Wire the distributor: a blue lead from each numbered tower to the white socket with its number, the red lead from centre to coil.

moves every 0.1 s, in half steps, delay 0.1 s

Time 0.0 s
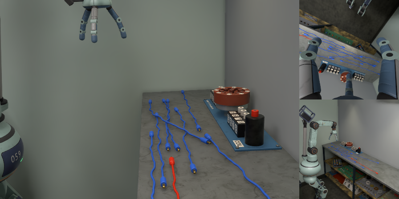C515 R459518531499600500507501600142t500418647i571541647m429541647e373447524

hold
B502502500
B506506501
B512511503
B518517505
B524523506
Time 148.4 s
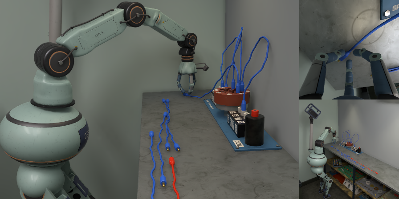C515 R542597667499600501430500429025t500479647i518510646m482511646e479500617

R493442511509496511500
R493458511509494511500
R495482509507496509500
R497506505506498505500
R498518501
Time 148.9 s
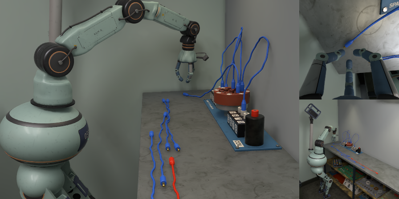C515 R540586670490599509433500426025t500479647i518510646m482511646e479499616

R498516501
hold
hold
hold
hold
hold
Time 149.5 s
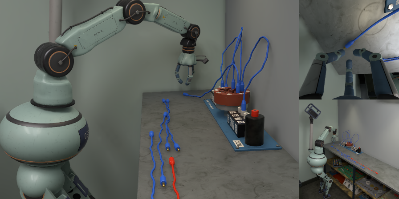C515 R540589670490599510433500426025t500479647i518510646m482511646e479499616

R502500499
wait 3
R503510498498500497500
R505520496494502495500
R507538492491506492500
R511550489489508489500
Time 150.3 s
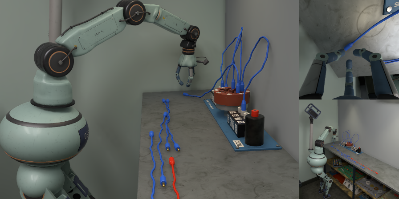C515 R541593669494600506431500427025t500479647i518510646m482511646e479501617

R510552490490506487500
R508544491494502492500
R505536494
R503528498
R500516500
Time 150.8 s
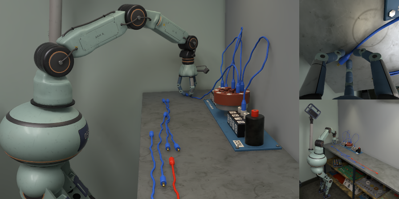C515 R543604667499600501430500429025t500479647i517510646m482511646e481505618

R498514501
hold
Ri501501502
hold
Ri502501503
hold
Rt500506500i503502502m504497500
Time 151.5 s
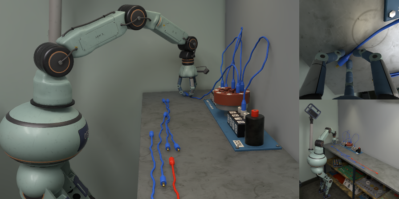C515 R543604667500600500430500429025t500479647i517510646m482511646e480505619

hold
Rt500506500i503501501m504497500
Rt500506500m499500500
Rt500505500m498501500
Rt500507497i495497499m509494496
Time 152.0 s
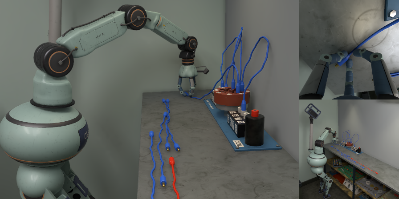C515 R543604667500600500430500429018t500488647i518510645m484510647e480505619

Rt500519488i478487488m527484483
R498512501t500530478i465480473m538477467
Rt500529477i466480470m535478466
Ri474484475m529480469
Rt500525480
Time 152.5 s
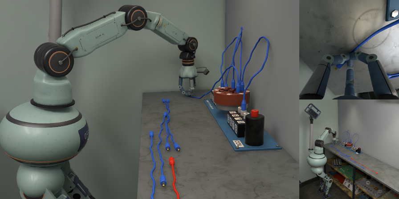C515 R543605667500600501430500429000t500496642i506504640m496505642e481506619

Rt500492504i506503507m491502505
hold
hold
Ri503502504
Rt500492500i511507504m492502501
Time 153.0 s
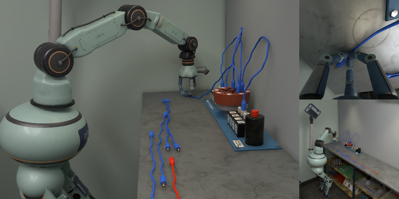C515 R543605667500600501430500429005t500488646i506503643m490508646e481505618

R498506501t500491500i515509505m490503501
R498502501i517511506m490503501
Ri518511507m492502501
Ri517511506m496501500
Ri516510506m502500500
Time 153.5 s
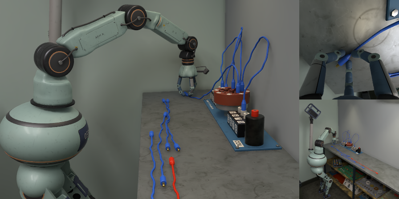C515 R543604667500600501430500429025t500480646i515508644m478511647e480505619

R500504497i515510505
R500500497i514509505m503499500
R500494497i513508505
R497482500501500502500
R494470502504502505500i506504503
